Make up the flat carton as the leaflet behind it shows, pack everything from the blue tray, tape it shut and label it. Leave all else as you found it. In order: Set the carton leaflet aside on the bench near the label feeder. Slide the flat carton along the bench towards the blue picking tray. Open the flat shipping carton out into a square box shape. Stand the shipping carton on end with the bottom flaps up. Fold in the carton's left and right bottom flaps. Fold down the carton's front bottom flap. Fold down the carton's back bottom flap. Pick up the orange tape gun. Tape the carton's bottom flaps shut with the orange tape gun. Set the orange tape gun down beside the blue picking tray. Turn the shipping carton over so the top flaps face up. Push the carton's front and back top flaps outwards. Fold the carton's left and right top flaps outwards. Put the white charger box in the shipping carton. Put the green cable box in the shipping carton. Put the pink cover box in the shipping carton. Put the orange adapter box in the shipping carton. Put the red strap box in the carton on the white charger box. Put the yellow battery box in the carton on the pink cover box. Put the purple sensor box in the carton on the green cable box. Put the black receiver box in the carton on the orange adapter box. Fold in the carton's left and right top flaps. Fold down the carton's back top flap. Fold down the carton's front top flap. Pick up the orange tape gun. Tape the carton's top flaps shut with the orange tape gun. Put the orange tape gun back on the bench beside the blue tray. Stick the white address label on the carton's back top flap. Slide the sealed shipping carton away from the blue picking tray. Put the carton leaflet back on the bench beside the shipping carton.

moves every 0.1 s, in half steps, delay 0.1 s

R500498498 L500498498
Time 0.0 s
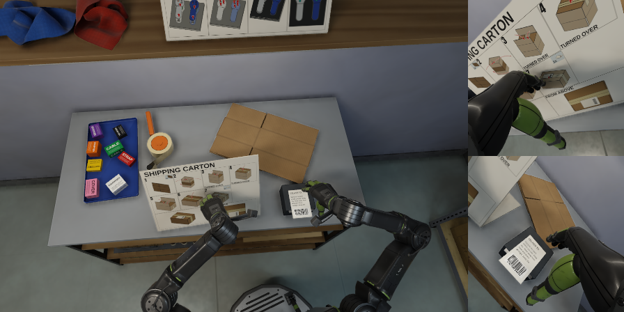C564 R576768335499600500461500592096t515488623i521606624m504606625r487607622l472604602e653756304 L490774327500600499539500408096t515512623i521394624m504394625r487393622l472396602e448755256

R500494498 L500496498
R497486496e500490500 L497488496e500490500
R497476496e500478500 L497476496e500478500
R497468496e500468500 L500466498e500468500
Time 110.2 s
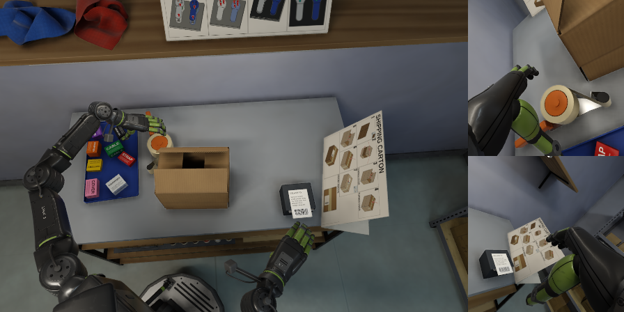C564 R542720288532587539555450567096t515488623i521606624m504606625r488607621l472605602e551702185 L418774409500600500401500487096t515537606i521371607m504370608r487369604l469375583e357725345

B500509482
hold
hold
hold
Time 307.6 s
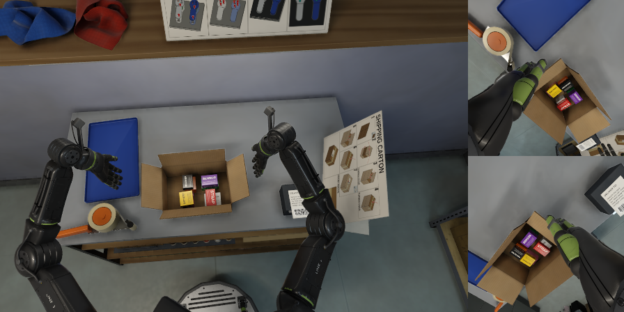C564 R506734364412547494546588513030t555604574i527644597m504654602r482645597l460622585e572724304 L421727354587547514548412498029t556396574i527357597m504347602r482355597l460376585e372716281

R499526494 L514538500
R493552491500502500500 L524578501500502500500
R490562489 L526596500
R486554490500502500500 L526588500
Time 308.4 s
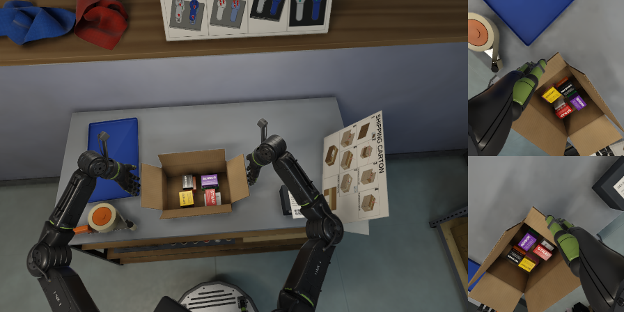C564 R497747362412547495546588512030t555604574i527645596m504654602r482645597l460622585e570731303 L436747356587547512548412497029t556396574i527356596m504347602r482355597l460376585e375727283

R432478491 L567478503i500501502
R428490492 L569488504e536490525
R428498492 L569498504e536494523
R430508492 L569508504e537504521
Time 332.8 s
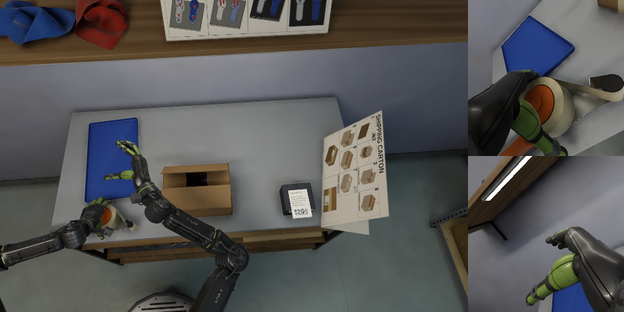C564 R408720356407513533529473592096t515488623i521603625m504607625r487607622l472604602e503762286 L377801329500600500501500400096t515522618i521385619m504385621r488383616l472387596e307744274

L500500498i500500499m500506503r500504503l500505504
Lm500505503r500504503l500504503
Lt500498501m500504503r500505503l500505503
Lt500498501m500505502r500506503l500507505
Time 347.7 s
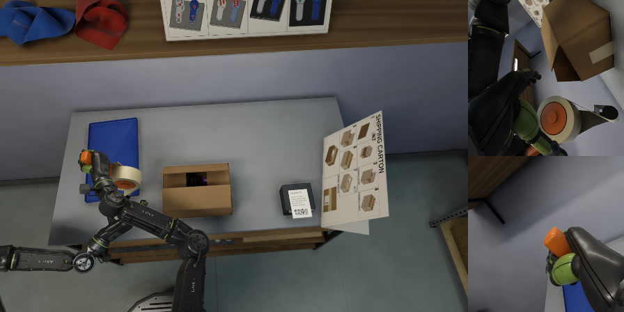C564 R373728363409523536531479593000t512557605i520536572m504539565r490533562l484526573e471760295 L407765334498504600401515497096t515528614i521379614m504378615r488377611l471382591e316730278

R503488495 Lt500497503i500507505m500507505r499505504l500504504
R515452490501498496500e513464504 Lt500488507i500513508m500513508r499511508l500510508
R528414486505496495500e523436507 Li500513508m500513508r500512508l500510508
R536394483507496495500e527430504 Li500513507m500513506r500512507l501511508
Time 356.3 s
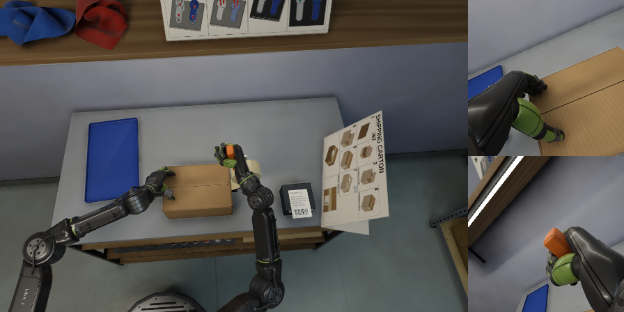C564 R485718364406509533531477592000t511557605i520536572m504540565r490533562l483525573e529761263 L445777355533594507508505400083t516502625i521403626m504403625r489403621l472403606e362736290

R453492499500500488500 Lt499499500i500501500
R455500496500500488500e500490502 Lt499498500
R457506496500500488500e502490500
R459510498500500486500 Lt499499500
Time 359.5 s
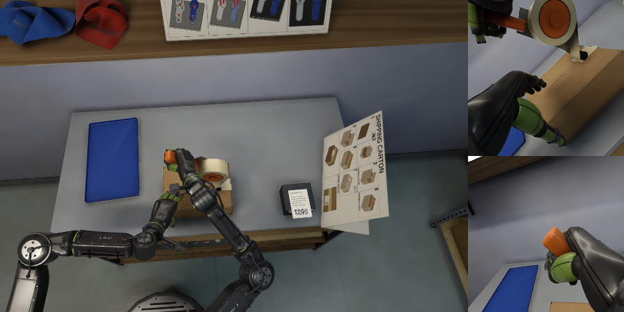C564 R444729362419549534517464592000t515560605i520537572m505540565r491534562l484525573e521755274 L453771328512593534474536410096t515509624i521397625m504398625r488397622l472400605e362730289

L503522495525524488500
L504522497525522488500
L503524495525522488500
L503522495525522488500
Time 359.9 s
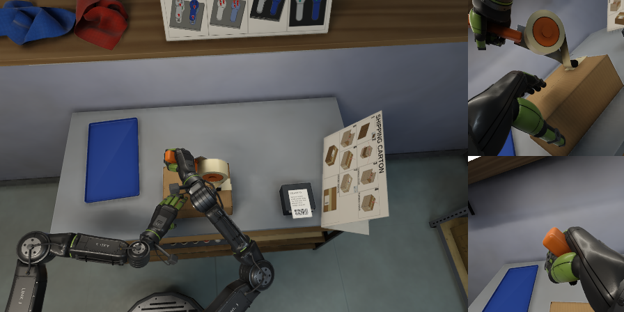C564 R444730362420549534517464592000t515560605i520537572m505540565r491534562l484525573e521755273 L455776328528583549462556427096t515509624i521397625m504398625r488397622l472400605e355739291

L504524497525522488500
L504526497523520489500
R496498499 L500534502515514492500e484542498
R493498497 L499540504508508497500e498532498
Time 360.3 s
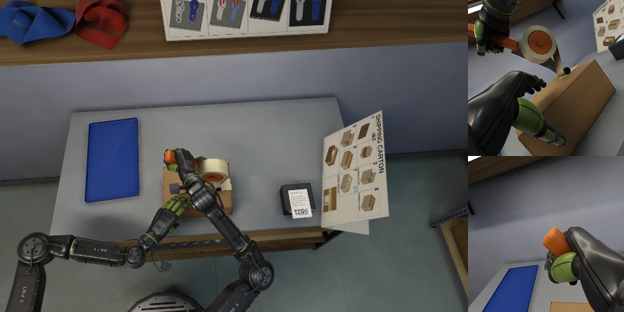C564 R444730362420549534517464592000t515560605i520537572m505540565r491534562l484525573e521755274 L456783329541572556458570442096t515509624i521397625m504397625r488397622l472400605e350749291

R493498497499500504500 L499544508
R493496497499500506500 L499542506502500498500
L496528503
R496500499
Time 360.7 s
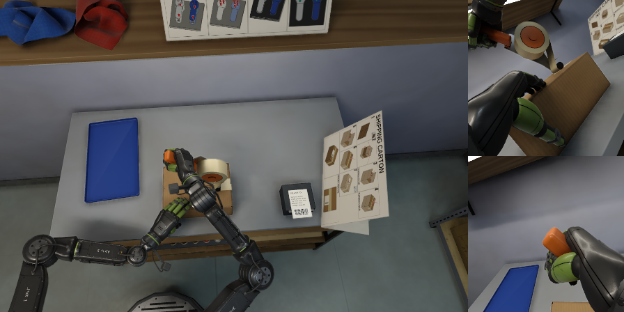C564 R443729362419548534517465592000t515560605i520537572m505540565r491534562l484525573e521755274 L456790330543569558458572445096t515509624i521393624m504393624r488395621l472400605e350756290

L499512504i500505502m500505501r500502500
Li500506502m499506501
R494502501 Li500507503m499507502r500503500
R467502499500500502500 Li500508503m499508502
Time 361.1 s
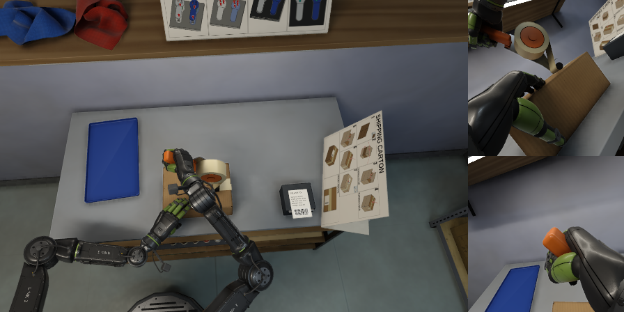C564 R443729362419548534517465592000t515560605i520537572m505540565r491534562l484525573e521756274 L456790330544569558458573446096t515509624i521393624m504393624r488395621l472400605e350756290

R439504497500500500500 Li500509503r500503501
R423504497 Lm500508502
R421504497500500502500 L496514503i500509503m500509502r500503501
R423504495500500500500
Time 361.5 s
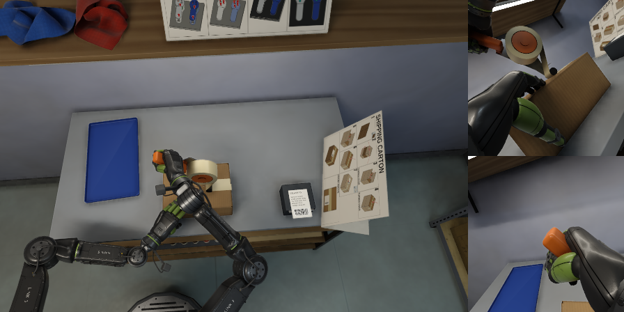C564 R428730361420550534516464592000t515560605i520537572m505540565r491534562l484525573e513756281 L456790330544568558458573446096t515509624i521395624m504395625r488397622l472400604e350756290

R424504495 Li500509503m500509501
R425504497500500502500 Li500510503m500510501
R425504497500500502500e449506527
R425504497500500502500e449504525 L496518503i500510503
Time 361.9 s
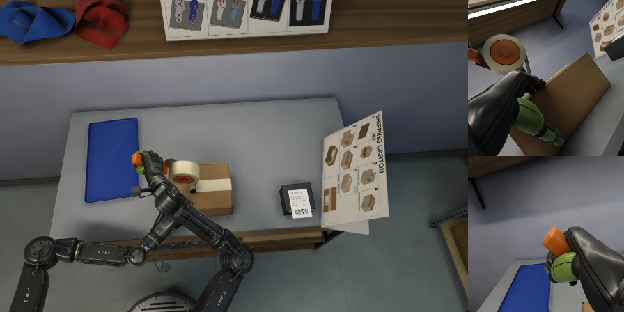C564 R414731361421552534516464592000t515560605i520537572m505540565r491534562l484525573e502757287 L456789330544568559459573446096t515509624i521396625m504396625r488397622l472400604e350756290

R424506495500500500500e447504524 Lm499510502
R424504495e445506522 Lr499501500
R425504497500502502500e442504520 Li499511503
R425506497e444506516 Lm499511501
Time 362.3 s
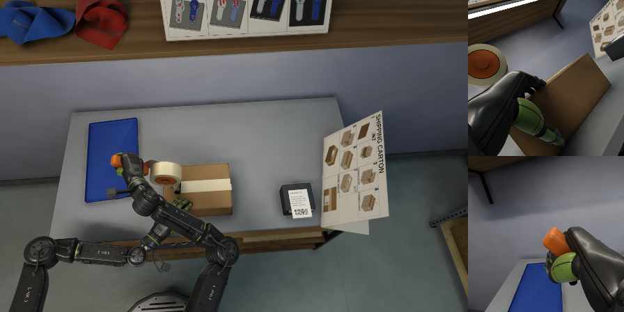C564 R398733360423554534515463592000t515560605i520537572m505540565r491534562l484525573e490756293 L456789330544568559459573446096t515509624i521396625m504396625r487397622l472400604e350756290

R427506496500500500500e443502514
R435510497501500494500e451498511 L498520500i500512503
R447514497503500490500e459496508 L496520501m499511501
R455516498502500486500e463488507
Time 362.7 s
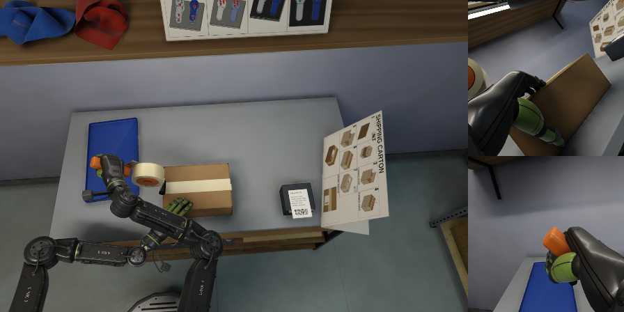C564 R382736359426558534513462592000t515560605i520537572m505540565r491534563l484525573e478755295 L456789330544568559459574446096t515509624i521396625m504396625r487397621l472400604e350756290

R461516495501500482500e466486505 Lr500501501
R465520495501500482500e468486505 Li499513503m499512502
R471522496501500482500e472486504
R481532497500500484500e484502500 Li499514503m500513502
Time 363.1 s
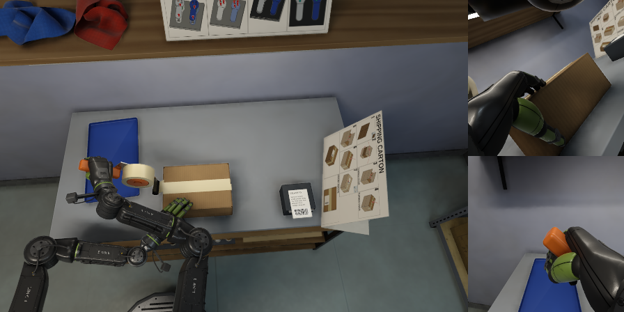C564 R375741359432564535509460591000t515560605i520537572m505540565r491534563l484525573e471753296 L456789330544568559459574446096t515509624i521396625m504396625r487397622l472400604e350757290

R488530498501500490500e492506499 Lm500514501r501501500
R496522499e496502501
R500506498499500494500e500498500 Li500514503
Re500494500
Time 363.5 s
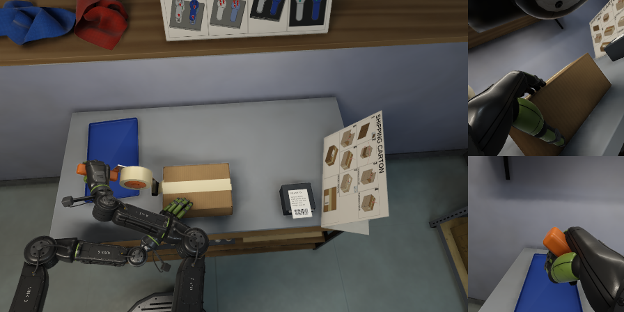C564 R373747358434567535507460591000t515560605i520537572m505540565r491534563l484525573e470755296 L456789330544568559459574446096t515509624i521396625m504396625r488397622l472400604e350756290

hold
R500496498 Li499514503m499513501
hold
R502496500 Li499515503m499514501
hold
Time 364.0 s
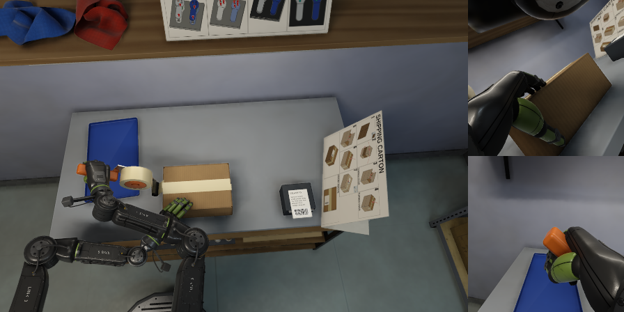C564 R373747358435567535507460591000t515560605i520537572m505540565r491534563l484525573e470755296 L456789330544568559459574446096t515509624i521397625m504397625r488397622l472400604e350756290

Lr499500500
R502498500
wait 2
R512498498501500494500 Li499515504
R524500499501500492500
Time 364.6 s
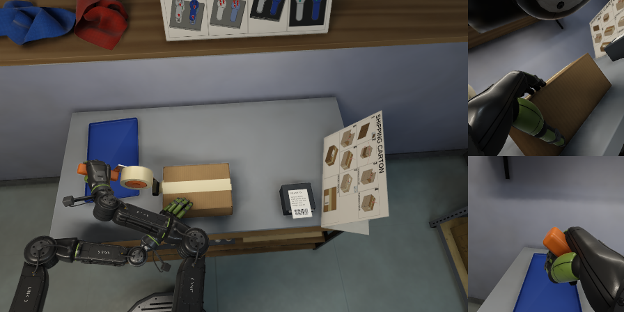C564 R373747359435567535507460591000t515560605i520537572m505540565r491534563l484525573e471755296 L456789330544568559459574446096t515509624i521397625m504397625r487397622l472400604e350756290

R530500500 Li499516504
R526498498499500494500e522492499 Lm499514502
R518500501m500501498r499503497e514490500
R510498501499500492500m500501497r499502496e506494499
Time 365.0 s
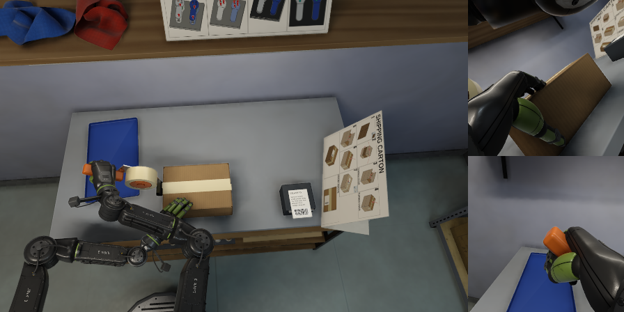C564 R378747359435567535507459591000t516560605i520537572m505540566r491534564l484526573e475756296 L456789330544568559459574446096t515509624i521397625m504397625r487397622l472400604e350756290

R506498501m500502496r498502496e502492500 Lm499514501
Rm500502494r498501494e502490502
Rm500501493r498500492 Lr501500500
Rm500501492r498500492
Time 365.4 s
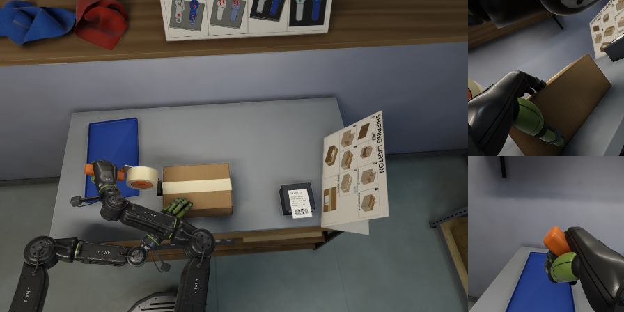C564 R379747359435567534507460591000t516560605i520537572m506540566r490533564l484526573e475756296 L456789330544568559459574447095t515509624i521398625m504398626r488397622l472400604e350756290

R504494499501500490500
R506488499500500486500 Li499515503
R506486499501500482500
R506506501501502482500 Li500514502
R506530501e502500500 Li500513502m500513500
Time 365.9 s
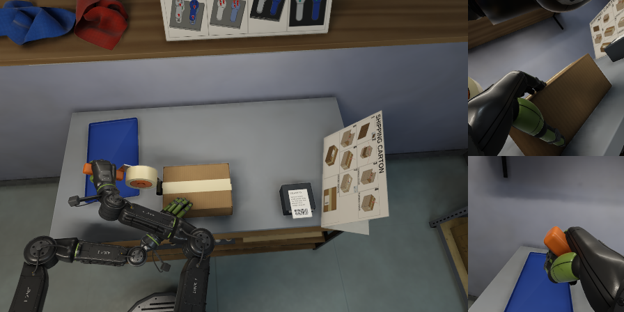C564 R378747358437570535505459591000t516560605i520537572m506540566r490533565l484526573e475754296 L456789330544568559459574447095t515509624i521399626m504398626r488397622l472400604e350756290

R507544503e508512497 Li500511502
R508546503500500486500e506512497 Li499510502
R508544501e504512497 Li499509501m499512500
R508542501e504512497 Li499508501
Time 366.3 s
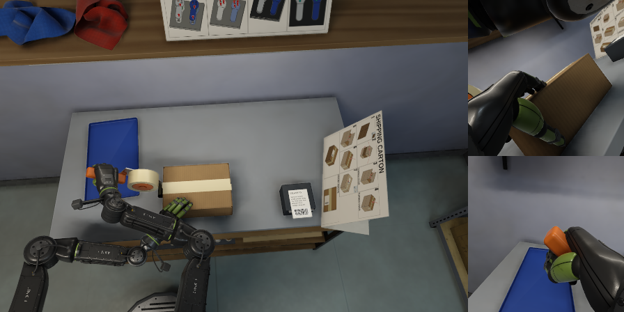C564 R378758358438570535505459591000t516560605i520537572m506540566r490533564l484526573e475760295 L456789330544568559459574446095t515509624i521398625m504398625r488397622l472400604e350756290

R508526501e504506497 Li499507501
Re504492501 Li499506501
Re502486502 Li499506501m499512501
Li500505501
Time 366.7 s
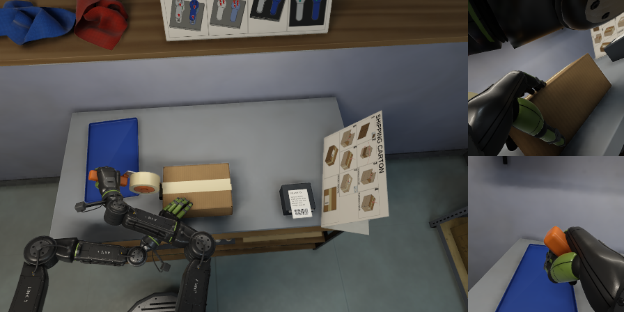C564 R378760358438570535505459591000t516560605i520537572m506540566r490533564l484526573e476762294 L456789330544568559459574446096t515509624i521397625m504397625r488397622l472400604e350756290

R508494503 Li500504501
R502474502500500498500 Li500504500
R494452501499500508500e494486503 Li500503500
R488442500500500514500e488486504 Li500503500
R482438499499500518500e486484504 Li500502500
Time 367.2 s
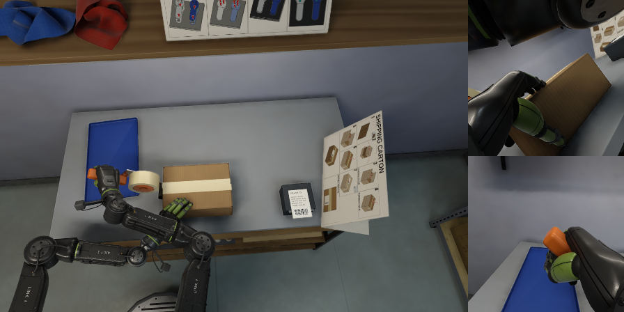C564 R377754359433565535508460591000t515560605i520537572m506540565r490533563l483525573e474761295 L456789330544568559459574446096t515509624i521396625m504397625r488397622l472400604e350756290

R479440497499500518500e484484504 Li500502500
R481446497498500516500e484492502 Li500501500
R490464497499500510500e490494501 Li500501499m499514501
Re498496500 Li500501499r499500500
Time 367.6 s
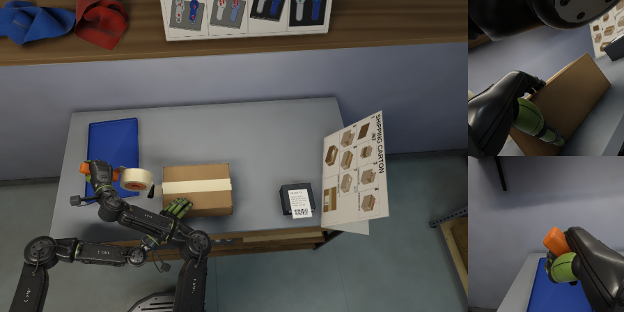C564 R372741358422553534515463592000t515560605i520537572m506540565r490533563l483525573e471760295 L456789330544568559459574446096t515508624i521396624m504396625r488397622l472400604e350756290

Re502496500 Li500500499m500515501
Re500492502 Li500500499
Li500500499m500516502
Li500500499
